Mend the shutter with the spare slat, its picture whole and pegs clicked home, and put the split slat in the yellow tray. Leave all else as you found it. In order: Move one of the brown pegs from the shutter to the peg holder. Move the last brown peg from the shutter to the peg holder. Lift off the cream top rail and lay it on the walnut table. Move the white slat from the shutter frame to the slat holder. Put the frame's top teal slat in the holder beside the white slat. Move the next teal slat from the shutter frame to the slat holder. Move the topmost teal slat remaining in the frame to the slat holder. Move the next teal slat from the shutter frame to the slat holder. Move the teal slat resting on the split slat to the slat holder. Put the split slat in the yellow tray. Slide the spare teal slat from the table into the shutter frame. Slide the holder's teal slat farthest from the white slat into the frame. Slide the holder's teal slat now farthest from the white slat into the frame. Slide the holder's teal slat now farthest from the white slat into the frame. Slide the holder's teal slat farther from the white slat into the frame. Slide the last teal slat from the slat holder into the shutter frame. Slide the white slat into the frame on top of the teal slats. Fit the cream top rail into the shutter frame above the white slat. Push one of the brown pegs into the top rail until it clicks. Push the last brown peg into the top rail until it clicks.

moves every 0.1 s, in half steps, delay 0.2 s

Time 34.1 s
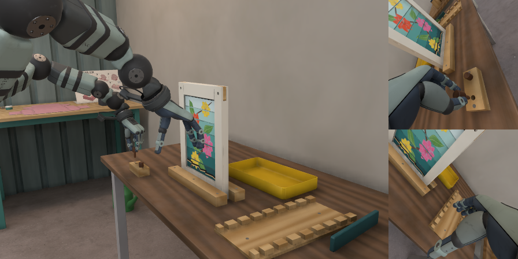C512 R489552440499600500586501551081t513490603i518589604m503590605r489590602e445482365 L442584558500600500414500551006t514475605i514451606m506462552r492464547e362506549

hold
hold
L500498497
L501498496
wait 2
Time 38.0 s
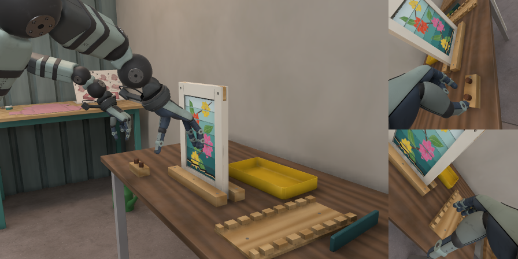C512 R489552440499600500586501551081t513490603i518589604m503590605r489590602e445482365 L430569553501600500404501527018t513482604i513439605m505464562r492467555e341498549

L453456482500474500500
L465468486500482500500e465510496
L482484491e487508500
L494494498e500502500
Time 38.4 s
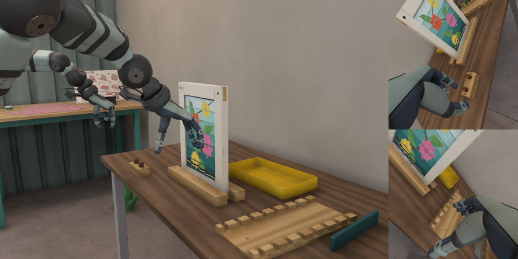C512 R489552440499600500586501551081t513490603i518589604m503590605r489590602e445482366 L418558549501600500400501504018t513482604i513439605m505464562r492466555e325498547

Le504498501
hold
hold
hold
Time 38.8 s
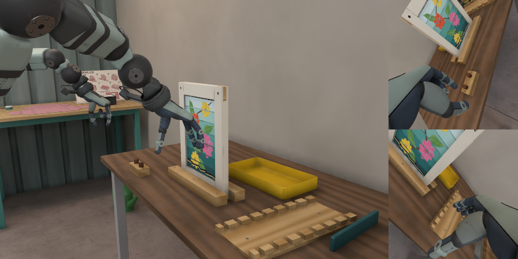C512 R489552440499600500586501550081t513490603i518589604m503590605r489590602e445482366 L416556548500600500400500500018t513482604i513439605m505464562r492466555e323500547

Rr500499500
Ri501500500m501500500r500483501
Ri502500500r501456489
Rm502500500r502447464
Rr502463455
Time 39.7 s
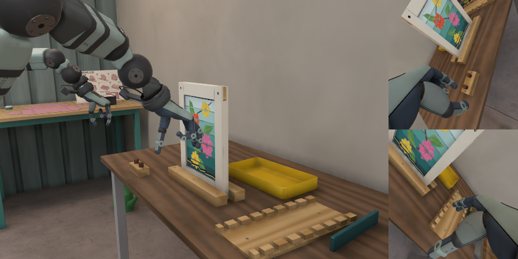C512 R489552440499600500586501550081t513490603i520589604m505590605r491534561e445482366 L416556548500600500400500500018t513482604i513439605m505464562r492466555e323500547

R502494501
R506484509498502499500
R510468520497502498500
R515452534497504498500
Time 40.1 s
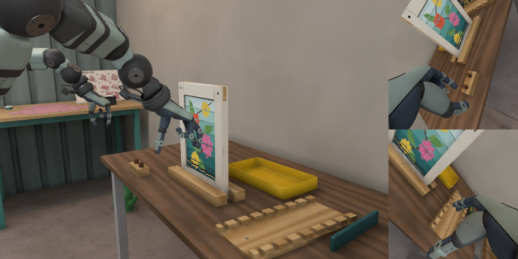C512 R489552440499600500586501550081t513489603i520589604m505590605r491534556e445482366 L416556548500600500400500500018t513482604i513439605m505464562r492466555e323500547

R514438548497504498500
R509426562496504495500
R500416577498504496500
R486412589500504497500e461464598
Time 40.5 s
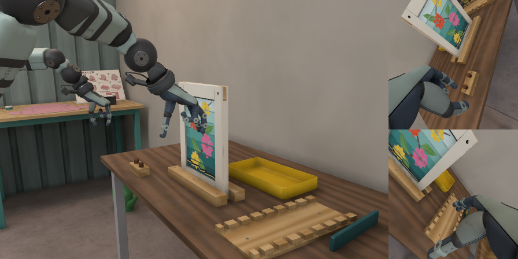C512 R492543447500600498588501548081t513489603i520589604m505590605r491534556e443477375 L416556548500600500400500500018t513482604i513439605m505464562r492466555e323500547

R471416598e453468602
R456422602501500498500
R443430602503498500500
R435444596504496501500
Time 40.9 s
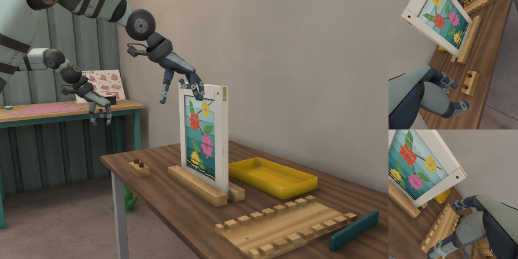C512 R490525466502600496589500546081t513489603i520589604m505590605r491534556e435469395 L415556548500600500400500500018t513482604i513439605m505464562r492466555e323500547

R435456584506496502500
R440468567505496504500
R452478551503496502500
R466486532503496502500
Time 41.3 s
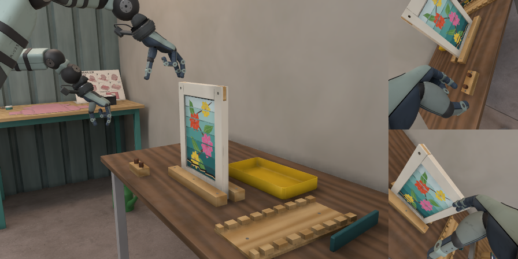C512 R477513487502600498588499548081t513489603i520589604m505590605r491534556e425467413 L415556548500600500400500500018t513482604i513439605m505464562r492466555e323500547

R483492512
hold
R500500497500500500500
R500500497
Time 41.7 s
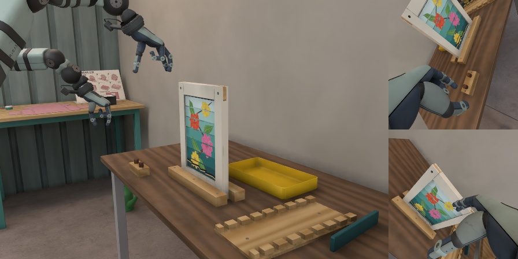C512 R469510496500600500587500550081t513489603i520589604m505590605r491534556e420467419 L415556548500600500400500500018t513482604i513439605m505464562r492466555e323500547

hold
hold
hold
R499498492
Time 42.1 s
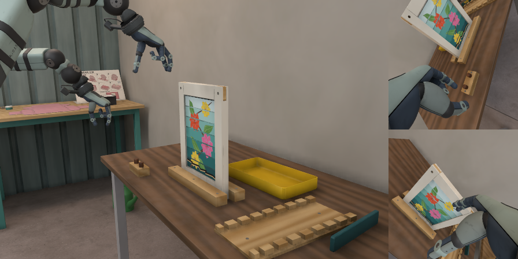C512 R469510496500600500587500550081t513489603i520589604m505590605r491534556e420468419 L415556548500600500400500500018t513482604i513439605m505464562r492466555e323500547

hold
hold
hold
L500498497 B503500500
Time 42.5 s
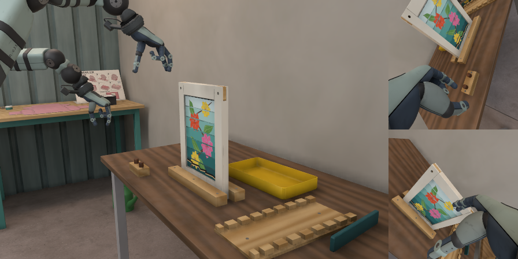C512 R469510495500600500587500550081t513489603i520589604m505590605r491534556e420467419 L415556548500600500400500500018t513482604i513439605m505464562r492466555e323500547

B511500500
B523500499
B536500498
B545500498
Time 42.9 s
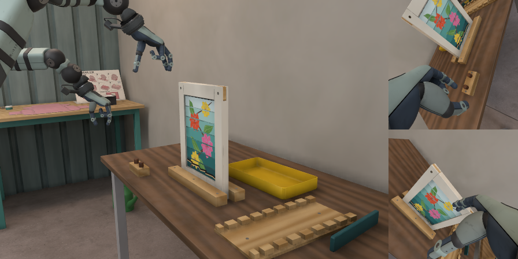C512 R470509495500600500587500550081t513489603i520589604m505590605r491534556e422467420 L416556548501600500400501500018t513482604i513439605m505464562r492466555e325500548

B550501498
B550501498
B546500498
B538500498
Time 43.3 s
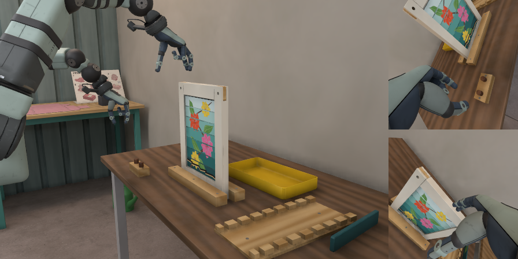C512 R487510504500600500587500550081t513489603i520589604m505590605r491534556e437468429 L433557558500600500400500501018t513482604i513439605m505464562r492466555e341499557

B528500499
B515500499
hold
hold
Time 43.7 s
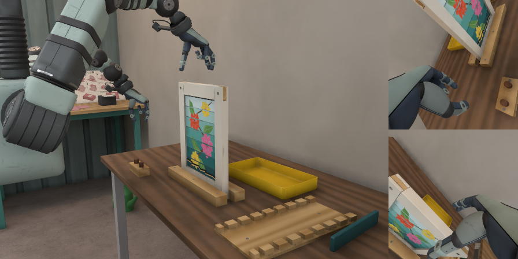C512 R502510512500600500587500549081t513489603i520589604m505590605r491534556e452467436 L449557566500600500400500501018t513482604i513439605m505464562r492466555e356500566

hold
hold
hold
hold
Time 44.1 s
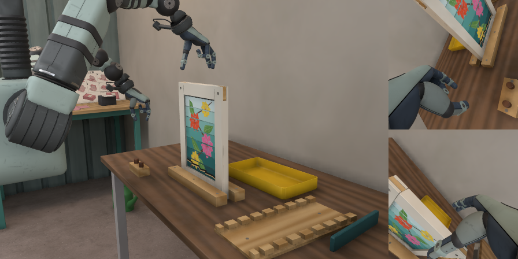C512 R501509512500600500587500549081t513489603i520589604m505590605r491534556e452467436 L449556566501600500400501501018t513482604i513439605m505464562r492466555e357500566

hold
hold
hold
hold
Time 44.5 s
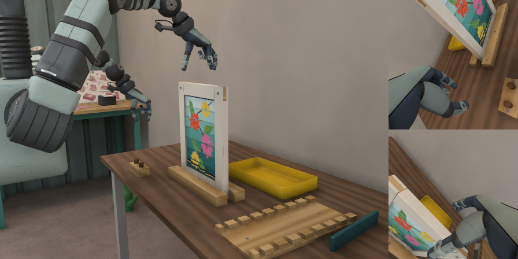C512 R502510513500600500587500549081t513489603i520589604m505590605r491534556e453467437 L450556566500600500400500501018t513482604i513439605m505464562r492466555e357500566

R503516502t500503501i500494501m500497500
R506532509t500507501i500490501m500493500
R507546510500498500500t500510501i500488501m500490500
R507554510t500511500i500489500m500489500
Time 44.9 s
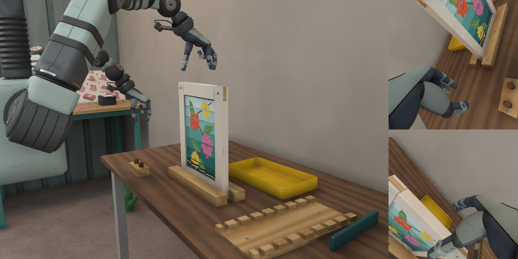C512 R502511513500600500587500549081t513490603i520588605m505589605r491534556e453468437 L449556566500600500400500501018t513482604i513439605m505464562r492466555e357500566

R504548505t500511500i500490500m500489500
R500536500t500511500i500490500m500489500
R498518496t500506500i500496500m500489500
Rt500505500i500496500m500495500
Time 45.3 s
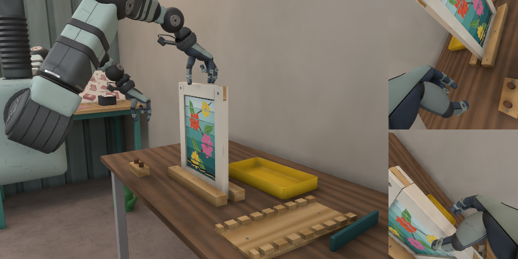C512 R504521515500600500587500550060t513502604i520573605m505577605r491534556e458470438 L449556566500600500400500501018t513482604i513439605m505464562r492466555e357500566

Rt500504500m500496500
Rt500501500i500499500m500499500
Rt500509499i500495499m500494499r500500498
R500500497t500502500i500497500m500497500r500500499
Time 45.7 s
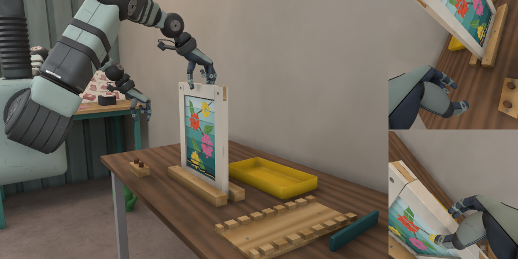C512 R504524515500600500587500550044t513510604i520567606m505567605r491534556e459471438 L449556566500600500400500501018t513482604i513439605m505464562r492466555e357500566

R500502497t500504500i500495500m500495500
R500504497t500503500i500496500m500496500r500500501
R498504499t500504500i500495500m500495500
Rt500504500i500495500m500495500
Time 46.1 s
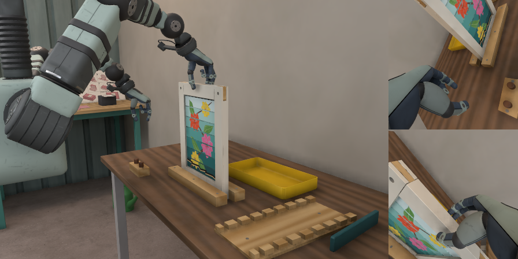C512 R504524515500600500587500550035t513514604i520562605m505562605r491534555e459471438 L449556566500600500400500501018t513482604i513439605m505464562r492466555e357500566

R500502497t500504500i500496500m500495500
Rt500504500i500495500m500495500
Rt500504500i500495500m500495500
Rt500504500i500495500m500495500
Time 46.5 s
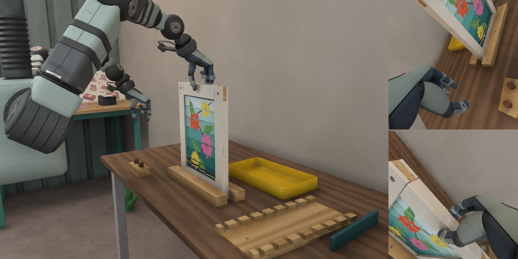C512 R504525516500600500587500550025t513519604i520557605m505556605r491534556e459471438 L449556566500600500400500501018t513482604i513439605m505464562r492466555e357500566

Rt500501500i500499500m500499500
R498498496t500509498i500496499m500496498r500500499
Rt501517495i499493497m500493496r500500497
R498496496t502520494i499491497m499491496
R498492496
R498476496t502519494i499489497m499489496r500500498
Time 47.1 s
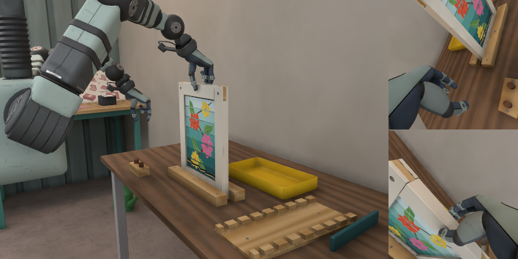C512 R504525516500600500587500550020t513522604i520554605m506554605r491534555e459471438 L449556566500600500400500501018t513482604i513439605m505464562r492466555e357500566

R498458496r500500498
R493434492r500500498
R485424484
R461448459i498489496r500500498
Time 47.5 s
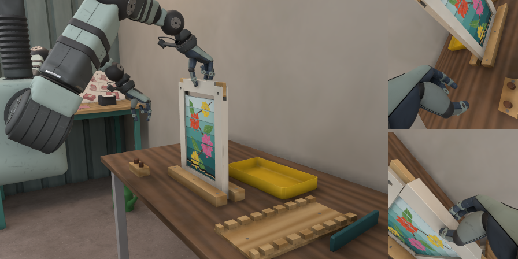C512 R504521515500600500587500550019t513522604i521553605m505554605r491534552e457470438 L449556566500600500400500501018t513482604i513439605m505464562r492466555e357500566

R440490436
R435538430t501515495r500501498
R435576430t500507498r500501498
R488486489501500498500t500501500m498466492 B500500500
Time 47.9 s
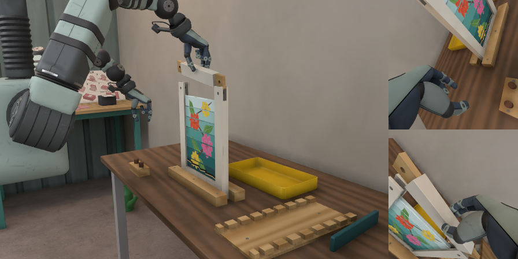C512 R500511511501600501587498550021t514534601i523568607m506568609r491534550e453465431 L450557567500600499400500501018t513482604i513439605m505464562r492466555e357500566

Rr500501499
R494466508r500501499 B500500500
Rm496458492
R482480497499498502500r500501499
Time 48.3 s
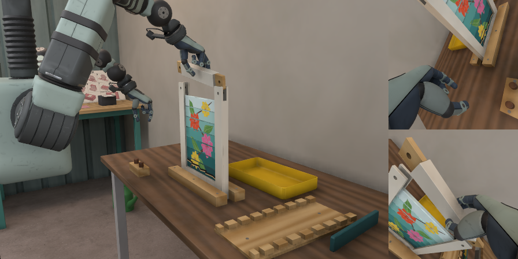C512 R498515507504600505587494549032t515540599i527584605m509584608r491535548e454463423 L451557567500600500400500501018t513482604i513439605m505464562r492466555e356500566

R480500490
R481500491
R481500491
R483500493 L494496495
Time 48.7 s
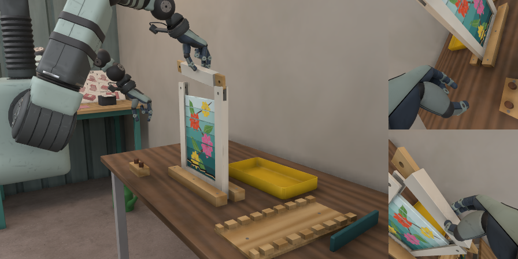C512 R500511509504600504587495549021t514537600i523570607m507571609r491536547e453464428 L450557567500600500400500501018t513482604i513439605m505464562r492466555e356500566

Rt500504498
R486500492
R486500492
R488500493
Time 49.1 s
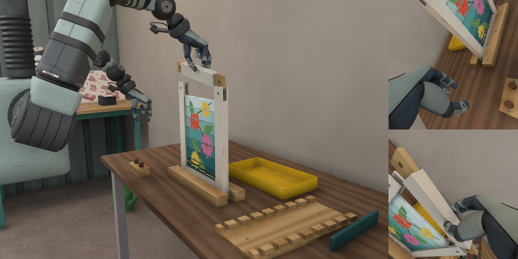C512 R501511509504600504587495549020t514536601i523568607m506569609r491536547e453464429 L450557567500600500400500501018t513482604i513439605m505464562r492466555e356500566

R488500493
R488500493
R489496495
R492490497497498500500
